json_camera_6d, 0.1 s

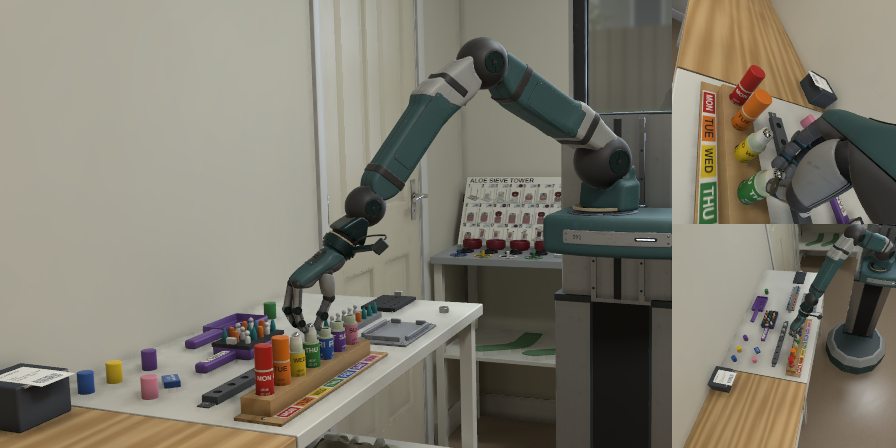R -44 181 1627, 1 99 11, -93 5 -37, 9, tips 14 36 123, 20 61 125, 3 60 125. Base. Camera 487, -4 -99 -12
{"arm": {"position": [-0.044, 0.181, 1.627], "rotation": [0.371, 0.102, -0.923, -0.929, 0.053, -0.367], "gripper": 0.009, "thumb": [0.014, 0.036, 0.123], "index": [0.020, 0.061, 0.125], "middle": [0.003, 0.060, 0.125]}, "base": [0.000, 0.000, 0.000]}

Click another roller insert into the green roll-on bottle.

{"arm": {"position": [-0.043, 0.181, 1.626], "rotation": [0.370, 0.103, -0.923, -0.929, 0.055, -0.366], "gripper": 0.000, "thumb": [0.017, 0.056, 0.115], "index": [0.020, 0.046, 0.119], "middle": [0.004, 0.053, 0.122]}, "base": [0.000, 0.000, 0.000]}
